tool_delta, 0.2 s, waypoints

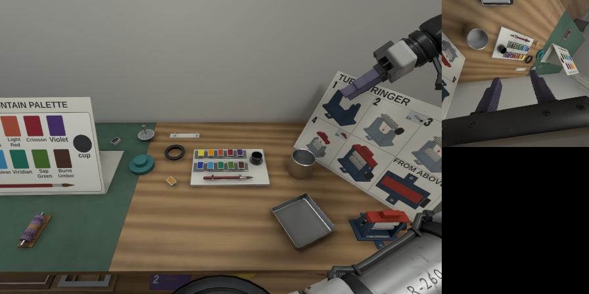R 304 272 453, -65 76 6, -63 -49 -61, 51. Base. Head 0 45. Camera 599, 0 71 71, 100 0 0

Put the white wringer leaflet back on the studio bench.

R488490472503485505500 B500500500
